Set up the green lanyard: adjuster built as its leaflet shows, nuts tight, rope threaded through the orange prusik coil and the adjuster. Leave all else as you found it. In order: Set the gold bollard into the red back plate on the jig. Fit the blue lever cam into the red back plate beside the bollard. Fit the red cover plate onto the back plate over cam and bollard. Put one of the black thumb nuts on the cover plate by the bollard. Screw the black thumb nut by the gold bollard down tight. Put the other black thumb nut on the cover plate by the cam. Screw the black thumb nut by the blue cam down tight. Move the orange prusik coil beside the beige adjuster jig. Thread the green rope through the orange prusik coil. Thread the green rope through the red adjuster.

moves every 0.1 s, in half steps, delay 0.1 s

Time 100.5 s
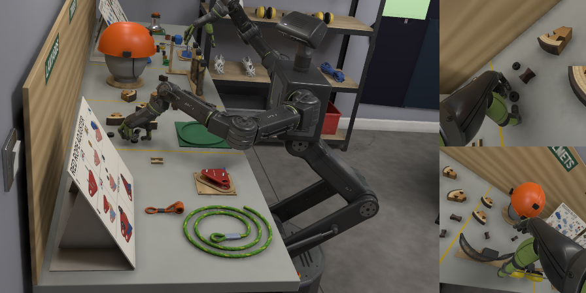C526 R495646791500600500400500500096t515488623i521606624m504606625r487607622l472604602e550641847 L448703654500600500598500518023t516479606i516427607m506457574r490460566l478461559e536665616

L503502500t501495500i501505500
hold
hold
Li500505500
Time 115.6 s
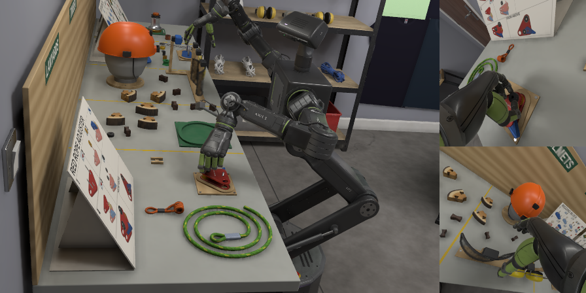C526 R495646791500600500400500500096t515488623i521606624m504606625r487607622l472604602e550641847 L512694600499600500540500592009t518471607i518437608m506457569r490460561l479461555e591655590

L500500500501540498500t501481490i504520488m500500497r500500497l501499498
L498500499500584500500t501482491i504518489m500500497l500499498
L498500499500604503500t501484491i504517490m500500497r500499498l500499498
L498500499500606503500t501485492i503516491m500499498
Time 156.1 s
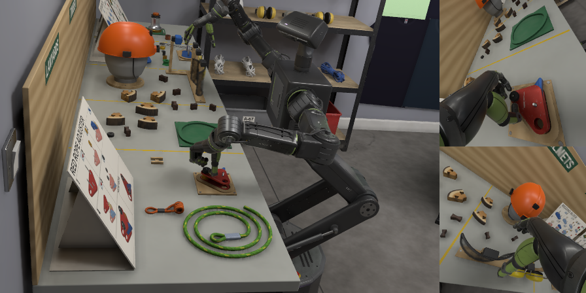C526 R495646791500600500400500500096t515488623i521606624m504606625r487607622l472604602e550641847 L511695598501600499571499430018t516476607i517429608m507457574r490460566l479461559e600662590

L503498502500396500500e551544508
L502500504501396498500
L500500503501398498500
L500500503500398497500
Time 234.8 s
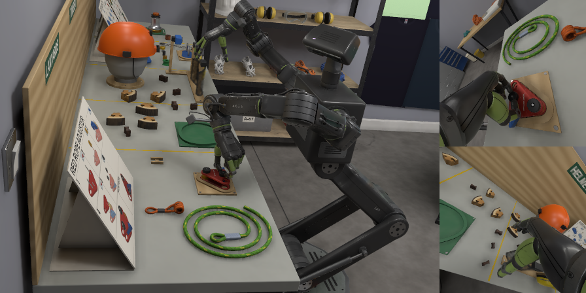C526 R508646742500600500400500491096t515488623i521606624m504606625r487607622l472604602e558641803 L525696598500600499450501587009t519470606i517435609m507457566r490459558l479460553e571626578

L501500499500548500500t499484491i504520488m500499498r500499498e518492489
L501500499500548500500t500485492i503519489
L500500497499548501500t499485492m500499499r500498499l500499499
L501500499499548501500i503518489m500499499
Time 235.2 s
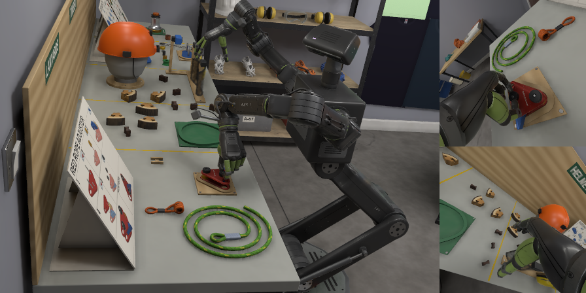C526 R508646742500600500400500491096t515488623i521606624m504606625r487607622l472604602e558641803 L525696598500600499482501598009t520470606i517435609m506456563r490458556l478459551e575625575

L501500499500548500500t499486493i504518490
L500500497500548500500
L499500499500544500500i494515491r499500500e529500480
L500500500500528500500t503487494
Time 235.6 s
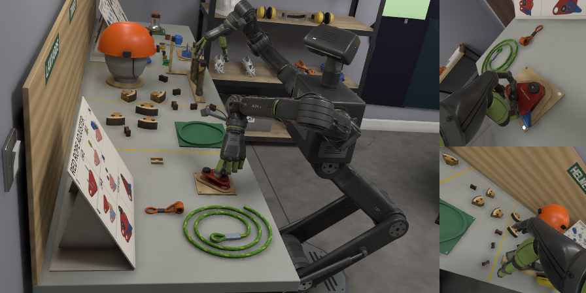C526 R508646742500600500400500491096t515488623i521606624m504606625r487607622l472604602e558641803 L525696597500600499517501598008t516470606i529439608m506455562r490457556l478458551e581626570

Lt505488494
Li498515491
Lt504490494i499515491
Lt502492496i499512493
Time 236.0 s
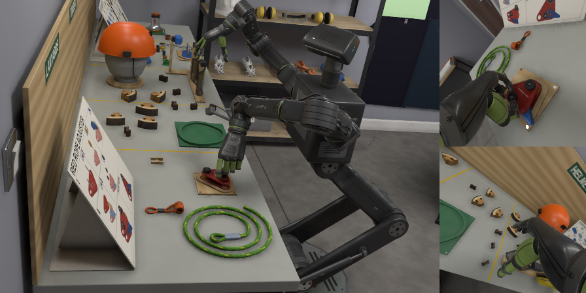C526 R508646743500600500400500491096t515488623i521606624m504606625r487607622l472604602e558641803 L525696598500600499526501597009t517470606i520436609m506455562r490457556l478458551e582625569

Lt500497499i501504498
Lt498501500i503499500
Lt498503500i502497500
Lt498505501i501495501
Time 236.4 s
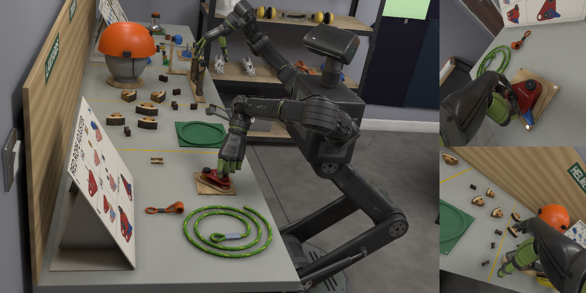C526 R508646742500600500400500491096t515488623i521606624m504606625r487607622l472604602e558641803 L525696597500600499526501597011t518471606i520435609m506455562r490457556l478458551e582625569

Lt499506500i499494500m500501505r500502504l500502504
Lt500504500i498496499m500502507r500501504l500501503
Li497499499m500502508r500502507l501502506
Li498501499m500500506l501500503
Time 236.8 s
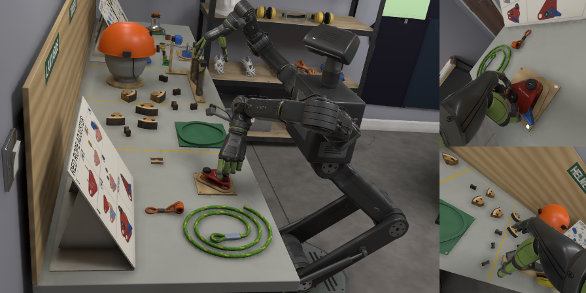C526 R508646742500600500400500491096t515488623i521606624m504606625r487607622l472604602e558641803 L525696597500600499525501597019t517477607i519429608m506457568r490459559l478459554e582626569

L500494500t500499500m500499505r500500504l500500503
L501492501500496500500r500500502l500500502
L501492501500468500500m500500502r500500502
L501496501500438500500
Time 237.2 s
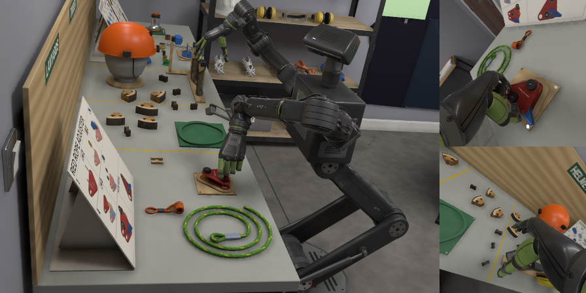C526 R508646742500600500400500491096t515488623i521606624m504606625r487607622l472604602e558641803 L525696597500600499521501598018t517476606i517430608m506456574r490459564l478460558e580625571

L500498503500424500500r500500502l501500501
L497498503500422500500e458498535
L499498501500422500500
L500498500500428500500l500501501
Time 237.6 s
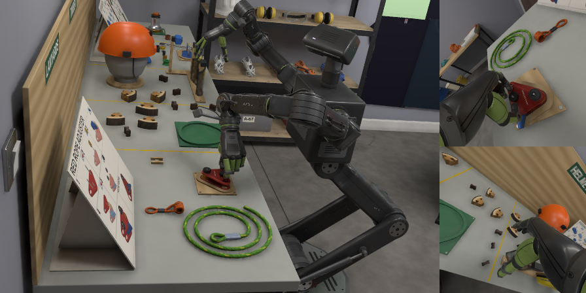C526 R508646743500600500400500491096t515488623i521606624m504606625r487607622l472604602e558641803 L525695598500600499473501596018t517476606i517430608m506456574r490460566l479460559e573625576

L500500500500456500500
L500504500500484500500
hold
hold
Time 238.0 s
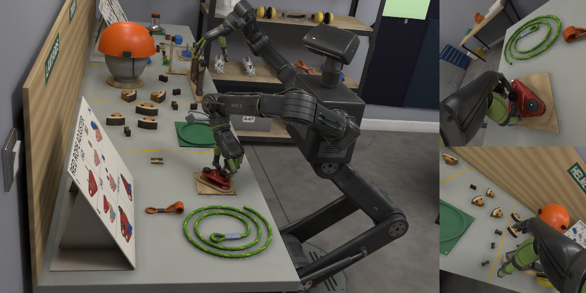C526 R508646742500600500400500491096t515488623i521606624m504606625r487607622l472604602e558641803 L524696598500600499442501581018t517476606i517430608m506456574r490460566l478461560e569626579

hold
L504500498
Lt501495500i500505500
L503500500
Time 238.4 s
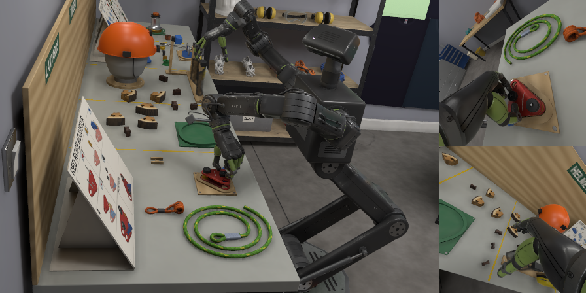C526 R508646742500600500400500491096t515488623i521606624m504606625r487607622l472604602e558641803 L525696598500600499442501582016t517475607i517431608m506456574r490460566l478461560e569626579

Li501505500
Li500499500
Lt500499500
Lt500499500
Lt500497500
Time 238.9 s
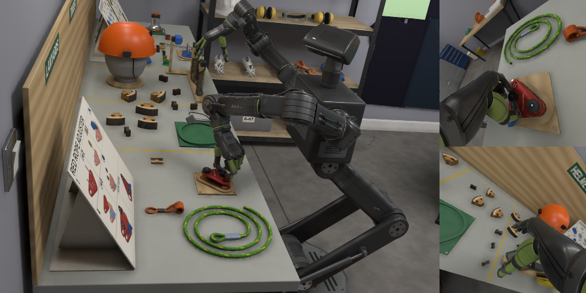C526 R508646742500600500400500491096t515488623i521606624m504606625r487607622l472604602e558641803 L525697598500600499442501582011t518471607i517432608m506456574r490460566l478461560e569626579

Lt500497500
Lt500497500
Lt500495497i501509497m500500499r500500498l501500499
Lt501486492i503517492m500500497r500500497l501500497
Lt503480488i505522487
Li504520488m500500497r500500497l501500497
Lt502479488i504521488m500500497r500500497l501499497
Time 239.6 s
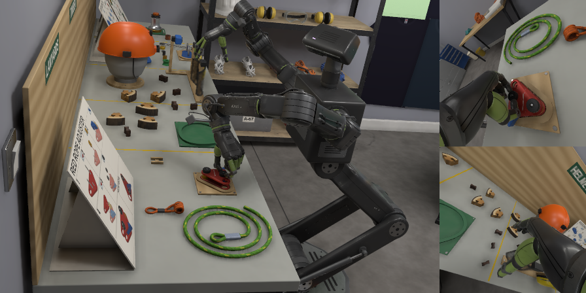C526 R508646742500600500400500491096t515488623i521606624m504606625r487607622l472604602e558641803 L525697598500600499442501582008t518468606i517434608m506456572r490460564l479461557e569626579

Lt502483491i504518491m500500497
Lm500500497r500500497l500500498
L501498499500504500500t502481489i500520489m500500497l500500498
L500500497500520500500t503479488i499521487m500500497r500499497l500500498
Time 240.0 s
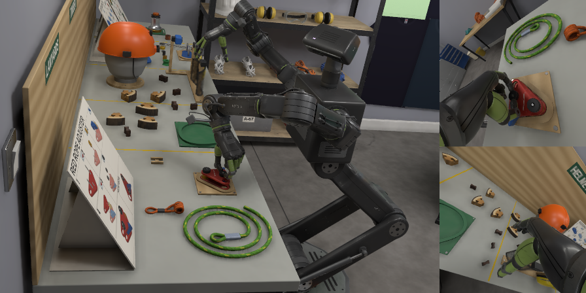C526 R508646743500600499400500491096t515488623i521606624m504606625r487607622l472604602e558641803 L525696598500600499442501581008t517468606i522434608m507456568r490460561l479460554e569626579

L500500497500538500500i497521487m500500497r500499497l500499498
L501500496500546500500t505480487m500500497
L505500497500548500500m500499498r500499498l500499499e522490487
L504500498500548500500
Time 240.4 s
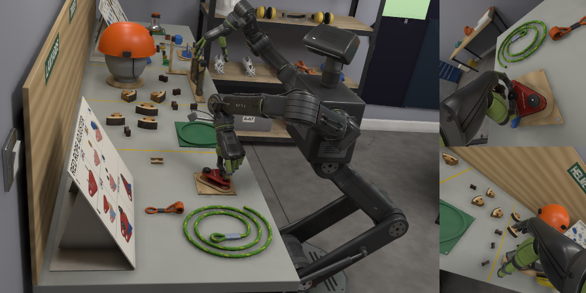C526 R508646743500600500400500491096t515488623i521606624m504606625r487607622l472604602e558641803 L525696598500600499462501592008t515468606i520434608m507456565r490459557l479460552e571626577

L504500498500546500500t505479488i502520488m500499499r500499499l500499499
L503500497500546500500
L501500496500546500500t502480489i503520489r500499499
L501500496500548500500
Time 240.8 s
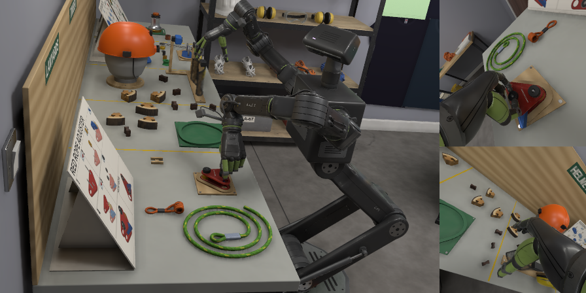C526 R508646743500600499400500491096t515488623i521606624m504606625r487607622l472604602e558641803 L525696598500600499500501600009t521468606i518434608m507455563r490458556l478458551e578625572

L500500497499544501500e530500479
L500500497499528501500
hold
Lt498481489i504519489
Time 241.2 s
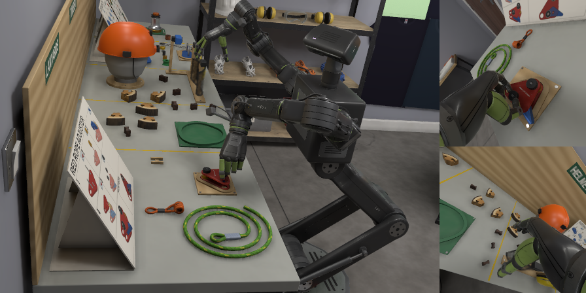C526 R509646742500600500400500491096t515488623i521606624m504606625r487607622l472604602e558641803 L526696598500600498525502597009t523468606i517434608m507455563r490457556l478458551e582626569

hold
L499500499500502500500t497481490
L499500499500518500500
L497500497500538500500
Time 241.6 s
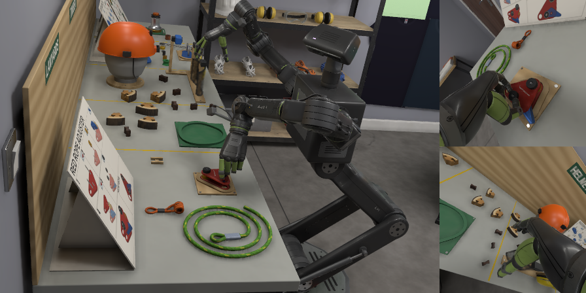C526 R508646743500600500400500491096t515488623i521606624m504606625r487607622l472604602e558641803 L526696598500600498528502596009t523468606i518434608m507455563r490457556l478458551e583626568

L498502496500546500500
L500502497500548500500e538534464
L498502496500548500500
L498502496500548500500
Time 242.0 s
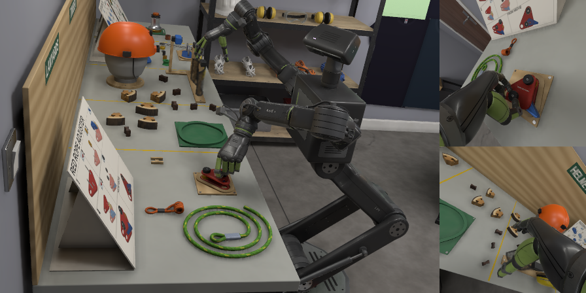C526 R509646743500600499400500491096t515488623i521606624m504606625r487607622l472604602e558641803 L526696597500600498554502584009t522468606i518434608m507455563r490457556l478458551e589630563

L497502497500548500500
L497502497500544500500e539546471
L497502497501528501500
Lt497481489
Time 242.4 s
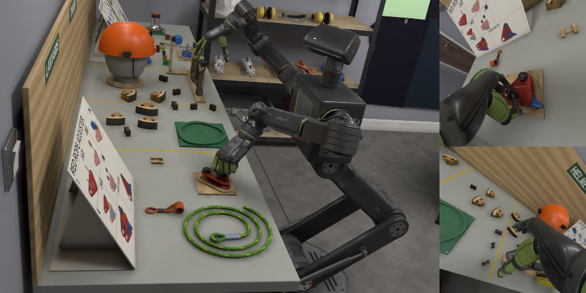C526 R509646742500600499400500491096t515488623i521606624m504606625r487607622l472604602e558641803 L525696597499600498580502560009t522468606i518434608m507455563r490457556l478458551e599639556

L499502499
hold
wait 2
L499502499500502497500
L499502499500508497500t495481490
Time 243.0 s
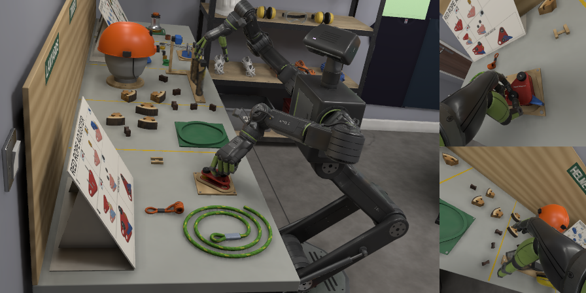C526 R509646742500600500400500491096t515488623i521606624m504606625r487607622l472604602e558641803 L525696597499600499582502558009t523468606i518434608m507455563r490457556l478458551e599639556

L499502499500516500500
L499502499500520500500
L499502499500522500500
L499502499500522500500
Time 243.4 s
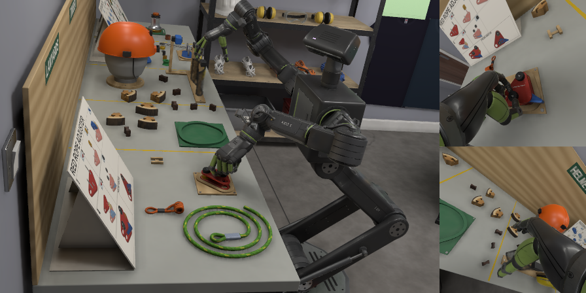C526 R509646742500600500400500491096t515488623i521606624m504606625r487607622l472604602e558641803 L525696597499600498588501548009t522468606i518434608m507455563r490457556l478458551e603642555

L500502497500520500500
L499502499500520500500
L499502499501522499500
L499502499501522499500
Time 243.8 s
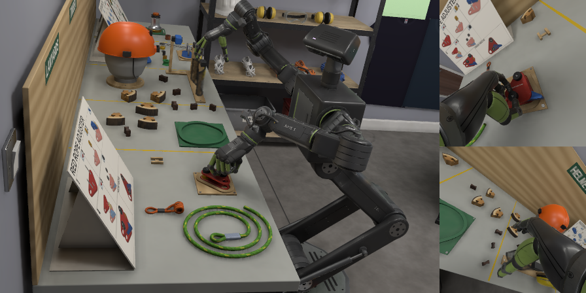C526 R509646742500600500400500491096t515488623i521606624m504606625r487607622l472604602e558641803 L525696597499600498594502534009t522468606i518434608m507455563r490457556l478458551e606644553

L500502497501520501500
L500502497501520501500
L499502499500520500500t495482489
hold
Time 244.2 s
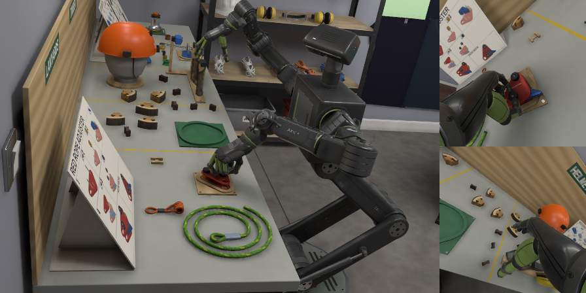C526 R508646742500600500400500491096t515488623i521606624m504606625r487607622l472604602e558641803 L525696597499600499598502520009t522468606i518434608m507455563r490457556l478458551e609647552

L499502499500506500500
hold
L500502497501500499500
hold
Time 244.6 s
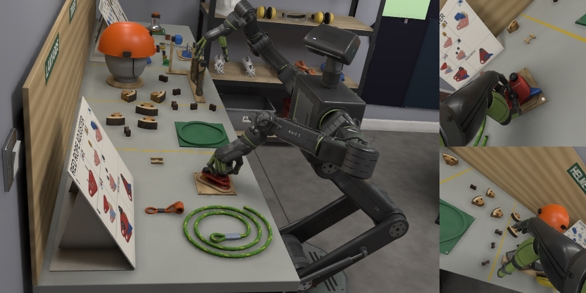C526 R509646742500600500400500491096t515488623i521606624m504606625r487607622l472604602e558641803 L525696597498600498599502516009t522468606i518434608m507455563r490457556l478458551e610647552

hold
hold
L498502496500502500500
L498500496500512500500t494482489
L498500496500522500500
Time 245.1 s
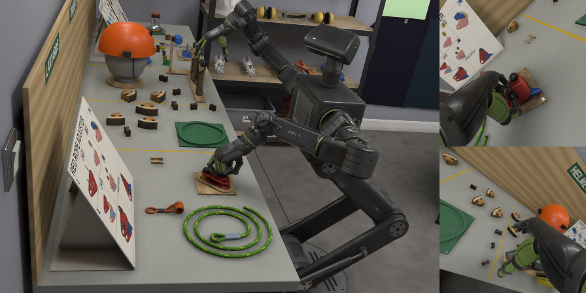C526 R509646743500600499400500491096t515488623i521606624m504606625r487607622l472604602e558641803 L525696597499600499599501513009t522469606i518434608m507455563r490457556l478458551e611648552

L497500497500526500500e513506498
L497500497500526500500
L497500497500528500500
L497500497503528500500
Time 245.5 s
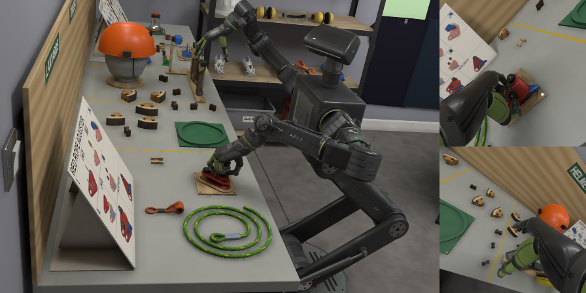C526 R509646742500600500400500491096t515488623i521606624m504606625r487607622l472604602e558641803 L525696597499600498600501494009t521469606i518435608m507455563r490457556l478458551e613649552

L497500497503520500500
L497500497500514500500
L497500497500510500500
L497500497500510500500
